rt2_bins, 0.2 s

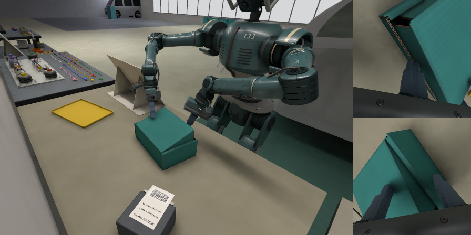R 488 -118 104, 18 41 -89, -42 -79 -45, 71. L 405 45 102, 34 -22 -91, 67 -63 40, 0. Base. Camera 857 576 554, -51 -69 -51, -82 58 3

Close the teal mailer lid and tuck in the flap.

0 128 128 125 128 128 128 92 126 130 129 128 133 127 255 128 128 128
